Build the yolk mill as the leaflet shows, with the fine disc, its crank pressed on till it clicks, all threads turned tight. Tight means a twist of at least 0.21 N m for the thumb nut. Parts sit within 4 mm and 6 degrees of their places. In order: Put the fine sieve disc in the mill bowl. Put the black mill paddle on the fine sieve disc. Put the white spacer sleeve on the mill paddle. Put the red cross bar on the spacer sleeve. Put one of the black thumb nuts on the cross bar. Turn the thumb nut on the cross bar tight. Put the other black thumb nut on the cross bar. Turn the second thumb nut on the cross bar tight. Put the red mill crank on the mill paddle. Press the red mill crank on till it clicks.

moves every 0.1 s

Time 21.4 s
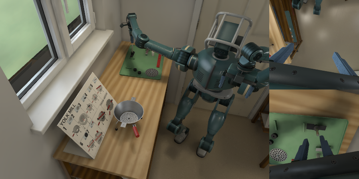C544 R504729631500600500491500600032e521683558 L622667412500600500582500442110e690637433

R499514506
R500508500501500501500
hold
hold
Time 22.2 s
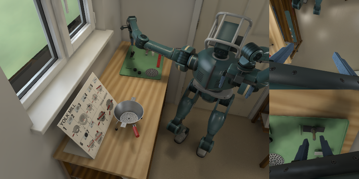C544 R505735633500600501493499600032e521685559 L622667412500600500582500442110e690637433

R501519501
R500520500
R500520500500500500468
R500517500
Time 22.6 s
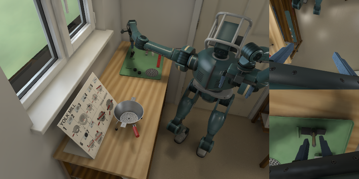C544 R505744633500600501493499600025e520687559 L622667412500600500582500442110e690637433

R500512500
R500506500
hold
hold
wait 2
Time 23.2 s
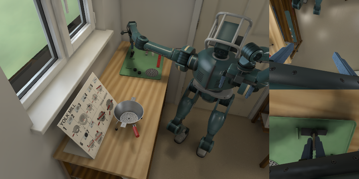C544 R505746633500600501493499600009e520687559 L623667412500600500582500442110e690637433

R500493500
R500482499
R500463494
R500450487
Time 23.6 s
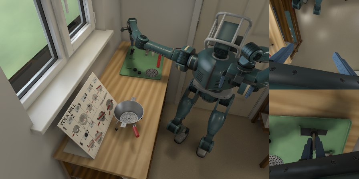C544 R505738632500600501493499600009e520686558 L622667412500600500582500442110e690637433

R499449472
R499457456e497487461
R499470443e497491447
R499484437
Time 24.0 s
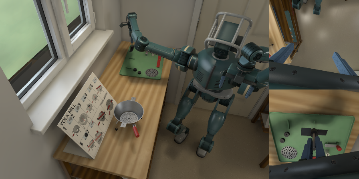C544 R504720616499600501493499600009e520680542 L622667412500600500582500442110e690637433

R499492434499501499500e508488437
R499495433e514488438
R499495432
R499495433e522496442
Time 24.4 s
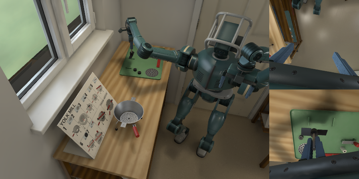C544 R503717585500600501494499600009e524676516 L622667412500600500582500442110e690637433

R499495433e527494445
R499495433e531496448
R499495433e535495452
R498494433e536499456
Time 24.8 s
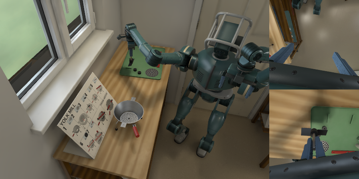C544 R502714557500600501494499600009e536675494 L622667412500600500582500442110e690637433

R499494433499501500500e539495462
R499495433e540497466
R499494434e537502471
R498494434
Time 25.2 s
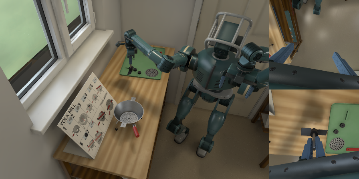C544 R501712530500600501495499600009e552674479 L623667412500600500582500442110e690637433

R498494433
R499495433
R499495433e528499487
R498494434499501500500e525496491
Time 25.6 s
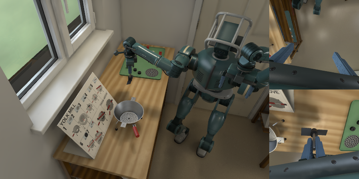C544 R500709502500600501495499600009e564678471 L622667412500600500582500442110e690637433

R498493433e519497494
R498495434e515496497
R499495433e512488501
R499494434e506484505
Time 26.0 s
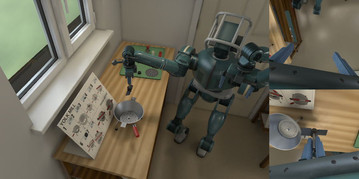C544 R499707478501600501495499600009e570675469 L622667412500600500582500442110e690637433

R498493434499501501500e498488506
R497497434e488498505
R498511439
R498526448
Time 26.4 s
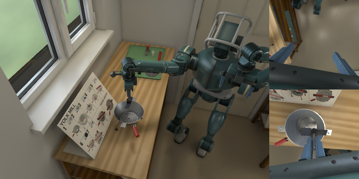C544 R498709448500600501496499600009e567674471 L622667412500600500582500442110e690637433

R498536466
R498539484
R499531496
R499520500
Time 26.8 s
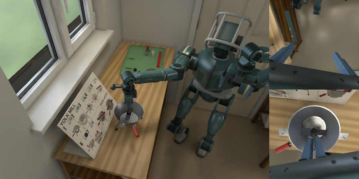C544 R497722441500600500496500600009e566682468 L622667412500600500582500442110e690637433

R499508501
R499503501
hold
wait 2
R501505500500502500500
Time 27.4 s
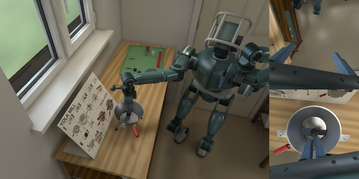C544 R497724441500600500496500600009e567683468 L622667412500600500582500442110e690637433

R501510500500503500500
R501512500
R500510500500501500500
R501509500
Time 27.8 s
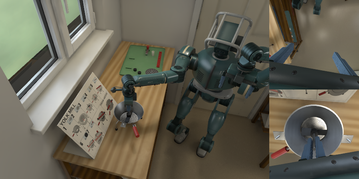C544 R497728441500600501499499600009e568685467 L622667412500600500582500442110e690637433

R501509500
R500509500
R500508500
hold
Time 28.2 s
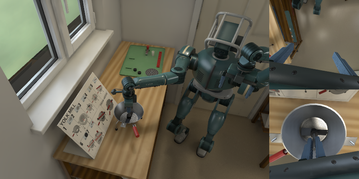C544 R497732441500600500499499600009e568686466 L622667412500600500582500442110e690637433

R500501500
hold
hold
R500501500500500500523
hold
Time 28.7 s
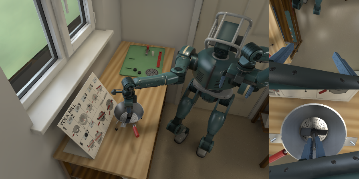C544 R497732441500600500499500600013e568686466 L623667412500600500582500442110e690637433

hold
hold
R500500500
hold
R500496500
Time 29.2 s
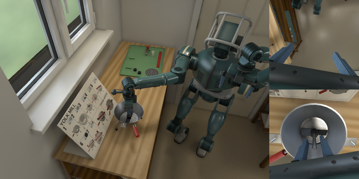C544 R497732441500600500499500600032e568686466 L622667412500600500582500442110e690637433

R500487500
R502475507500503500500
R504463518500507500500
R505466521500508500500e509478505
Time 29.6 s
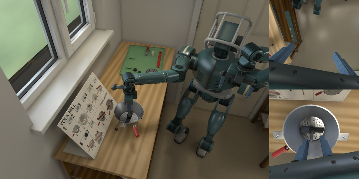C544 R498723444500600500504500600032e569682467 L622667412500600500582500442110e690637433

R503481512e506477507
R501496503e502479508
Re499480509
Re499481510
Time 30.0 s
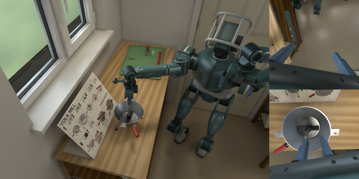C544 R499718448500600500508500600032e571673470 L622667412500600500582500442110e690637433

Re498481511
Re497481512
Re496482512
Re495483513
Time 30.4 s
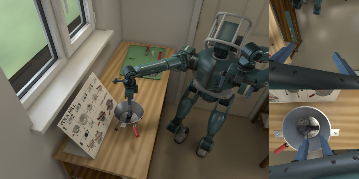C544 R499718448500600501508499600032e569665475 L622667412500600500582500442110e690637433

R503500514500505500510e504481512
R510499539500514500500e521477510
R515499558500521501500e530474511
R517500564500524501500e529475513
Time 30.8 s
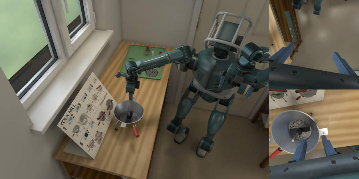C544 R503718461500600500524500597042e576656480 L623667412500600500582500442110e690637433

R517502565500524500500e522475519
R517503566500524500500e518478518
R517503566501524500500e516484515
R516502565501524500500
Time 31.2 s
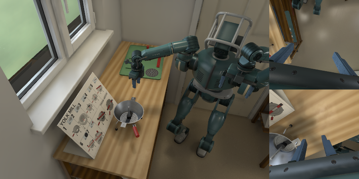C544 R510720484500600500552501585042e584647487 L622667412500600500582500442110e690637433

R516502564501523500500
R516502565500523500500
R517503566501524501500e501490512
R517503565501524500500e497489514
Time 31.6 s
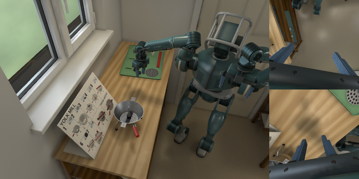C544 R519721514500600500580500560042e587643491 L622667412500600500582500442110e690637433

R517503565501524500500e491492512
R516503565500524500500e485495511
R516502565500524501500e481494514
R516502566501523500500e478492520
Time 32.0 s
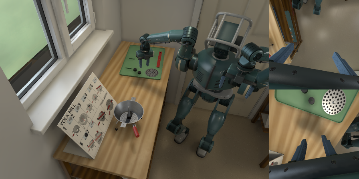C544 R526723540500600499595501530042e582640498 L622667412500600500582500442110e690637433

R517502566501523500500e475491525
R517502566501524500500e473492530
R516502566501524501500e471493533
R516503567501524500500e465498534
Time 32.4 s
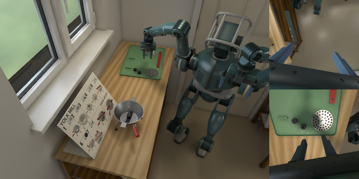C544 R533724563500600499600500501042e571636510 L622667412500600500582500442110e690637433

R516502567501524500500e461503534
R517502566501524500500e459508537
R517502567501524500500e459511541
R517502567502524500500e457517544
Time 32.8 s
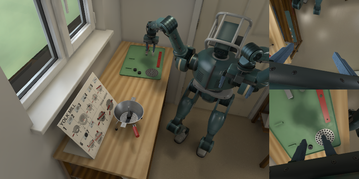C544 R542726593500600499593500463042e556638527 L623667412500600500582500442110e690637433

R517502567502523500500e457524547
R517503567501523500500e459531551
R516512562501522501500e460541553
R514526554501519501500e464547551
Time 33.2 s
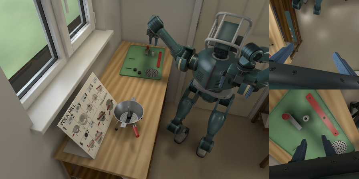C544 R549729619500600499576500435042e539650548 L623667412500600500582500442110e690637433

R510537540501514500500e473544542
R505541523501508500500e481537528
R502535510e487527515
R501524503501501500500
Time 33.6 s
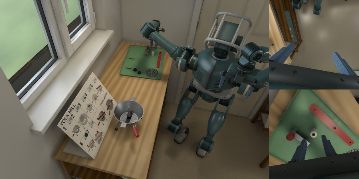C544 R552744630500600500567500425042e530666562 L622667412500600500582500442110e690637433

R500513501
R500505500
hold
hold
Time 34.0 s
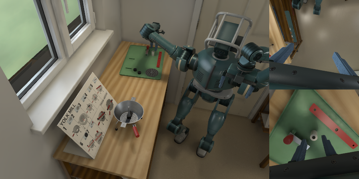C544 R552748631500600500566500425042e530667563 L622667412500600500582500442110e690637433

hold
R499504500500503500500
R498509500500506500500
R497515500500507500500
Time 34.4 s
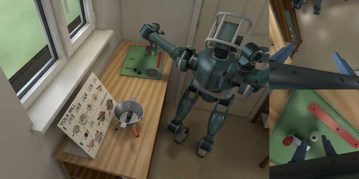C544 R552750630500600500562500422042e529668563 L622667412500600500582500442110e690637433

R498518500500507500500
R499520500
R500519500500501500460
R500515500500500500460
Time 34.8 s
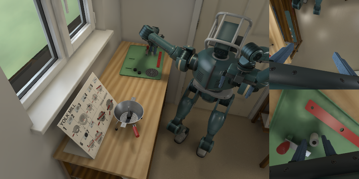C544 R551758630500600500559500419037e529671565 L622667412500600500582500442110e690637433

R500510500500500500460
R499506500
hold
hold
hold
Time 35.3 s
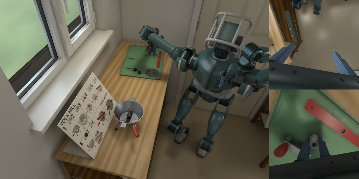C544 R551760630500600500558500419023e529672566 L623667412500600500582500442110e690637433

hold
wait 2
Re505492502
Re509487504
R500501500e510486504
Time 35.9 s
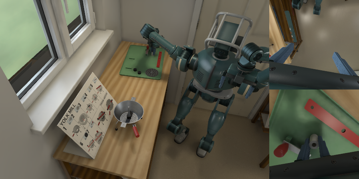C544 R551760630500600500559500419023e530669567 L623667412500600500582500442110e690637433

R500493500e510484501
R500482499
R497464492500498500500
R494452482500494500500
